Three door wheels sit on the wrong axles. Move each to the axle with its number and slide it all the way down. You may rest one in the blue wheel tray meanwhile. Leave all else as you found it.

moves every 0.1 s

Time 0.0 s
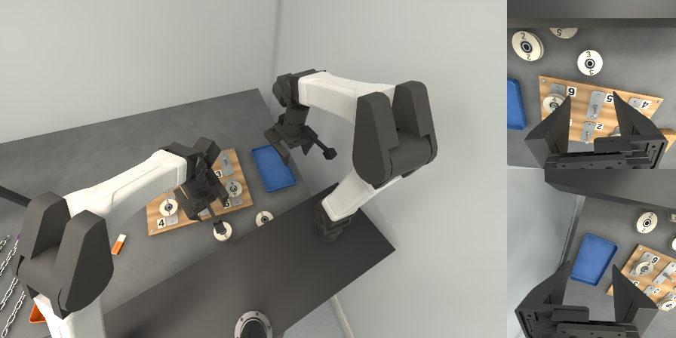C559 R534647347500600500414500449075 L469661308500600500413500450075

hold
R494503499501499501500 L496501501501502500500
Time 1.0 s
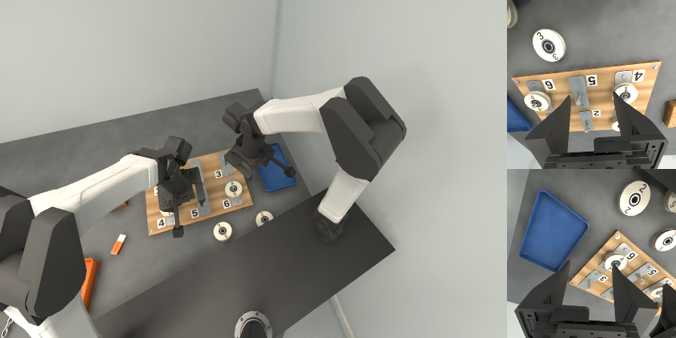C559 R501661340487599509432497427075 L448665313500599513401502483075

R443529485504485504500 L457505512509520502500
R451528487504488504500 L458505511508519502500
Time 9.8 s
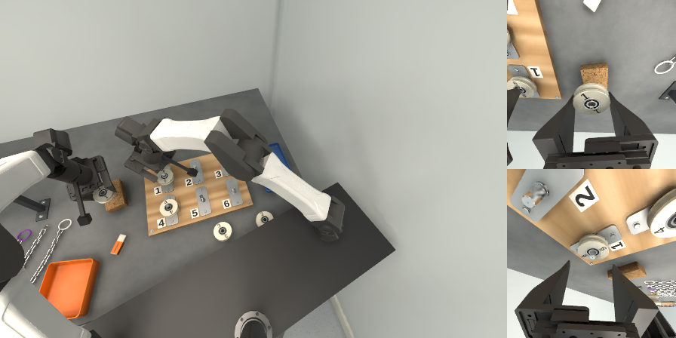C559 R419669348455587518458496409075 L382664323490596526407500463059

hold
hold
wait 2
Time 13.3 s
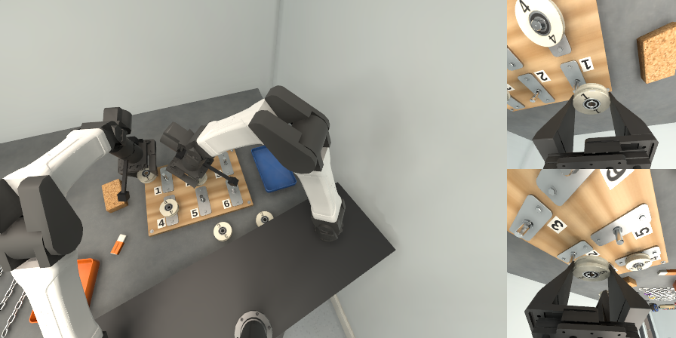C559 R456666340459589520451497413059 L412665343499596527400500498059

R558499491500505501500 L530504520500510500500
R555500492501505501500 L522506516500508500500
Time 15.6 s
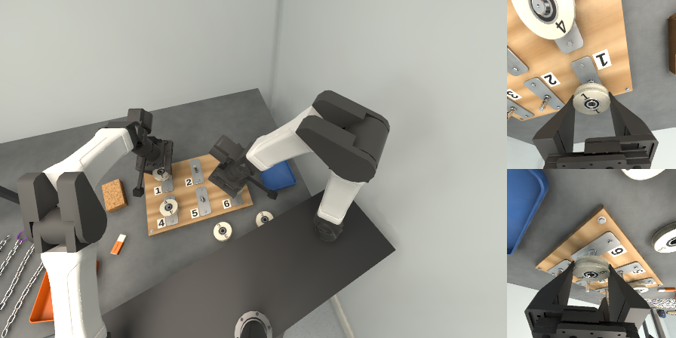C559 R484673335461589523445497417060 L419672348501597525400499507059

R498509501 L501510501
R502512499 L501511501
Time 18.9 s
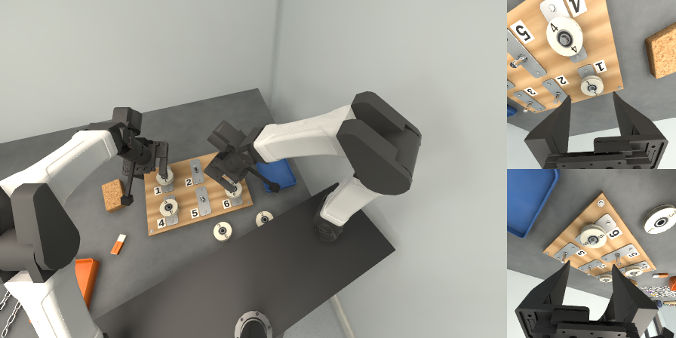C559 R484658335459588523445497416075 L420659336501596527400499507074

R503483498 L501479463
L501483472
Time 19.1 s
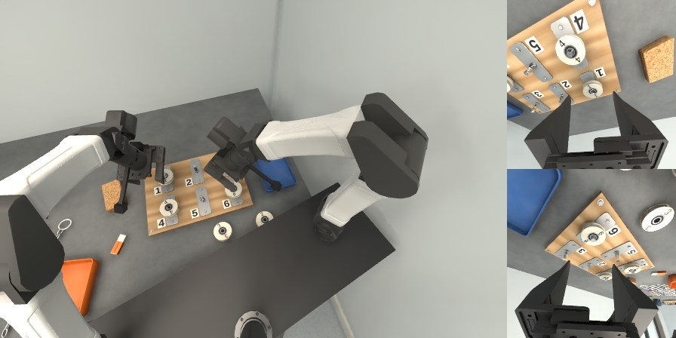C559 R485656334459588523445497417075 L420656330501596527400499507074

R500496500500500500500 L502489483
hold
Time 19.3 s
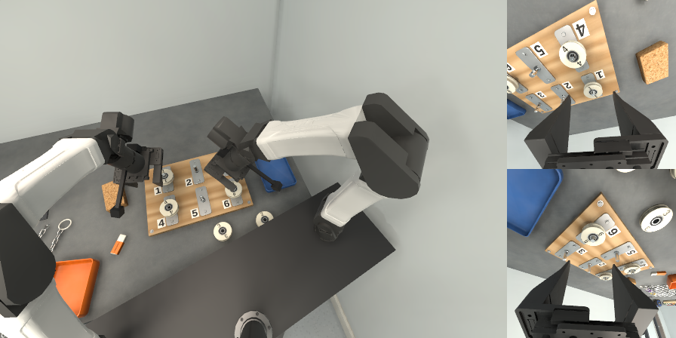C559 R486655334460589523445497417075 L420654327501596527400499507074

hold
hold
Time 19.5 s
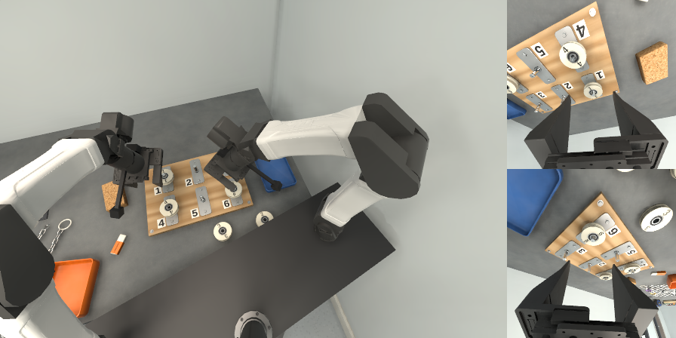C559 R485655334460589523445497417075 L420654327501596527400499507074

hold
hold
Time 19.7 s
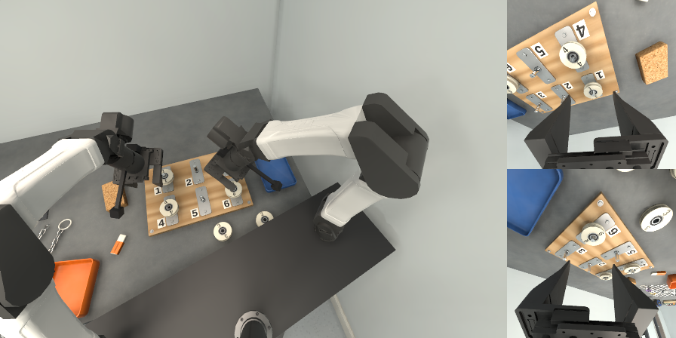C559 R485655334460589523445497417075 L420654327501596527400499507074

hold
hold
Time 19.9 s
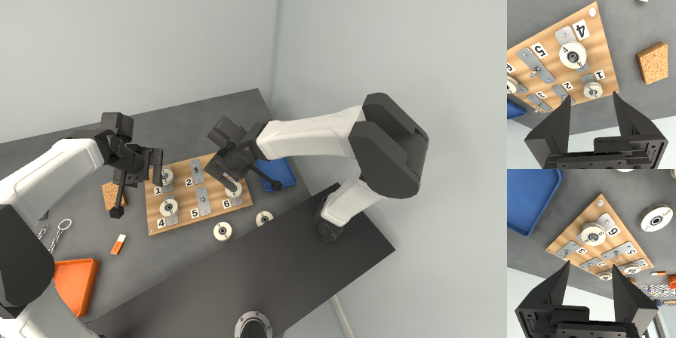C559 R485655334460589523445497417075 L420654327501596527400499507074

hold
hold
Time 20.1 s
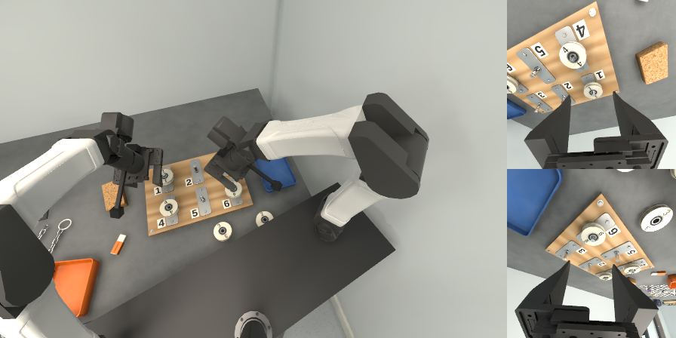C559 R485655334460589523445497417075 L420654327501596527400499507074

done
